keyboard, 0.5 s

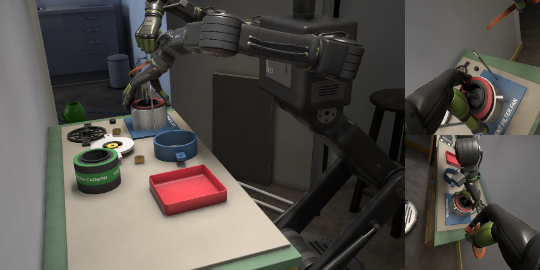R -176 290 1416, 0 100 1, -29 1 -96, 5, tips 15 31 125, 17 56 127, 7 45 63, -10 43 56, -22 42 51. L -196 405 1257, 0 100 1, 99 0 -16, 96, tips 15 23 117, 21 -105 124, 4 -102 125, -12 -102 122, -28 -101 104. Base. Camera 486, -2 38 93, 100 4 0

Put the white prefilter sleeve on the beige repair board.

R> x5 L> r25 x4 thumb 0 -12 5 index 0 9 3 middle 0 3 1 ring 0 3 0 little 0 5 2
